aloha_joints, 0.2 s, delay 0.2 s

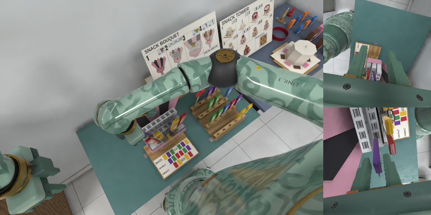R joints 82 -12 -97 68 118 -112 27, 402 92 320, 0 -17 -99, -100 0 0, 22. L joints 112 70 -101 121 137 -114 -3, 365 320 473, 0 -1 -100, 100 -1 0, 34. Torso joints 496. Base. Camera 190 105 905, 38 -21 -90, -58 -82 -5
[1.946, 1.218, -1.763, 2.108, 2.394, -1.981, -0.050, 0.31, 1.439, -0.204, -1.691, 1.182, 2.063, -1.948, 0.465, 0.20, 0.496, 0.000, 0.000, 0.000]

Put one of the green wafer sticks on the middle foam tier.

[1.947, 1.212, -1.763, 2.108, 2.395, -1.981, -0.045, 0.31, 1.526, -0.082, -1.669, 1.373, 2.149, -1.979, 0.539, 0.20, 0.496, 0.000, 0.000, 0.000]
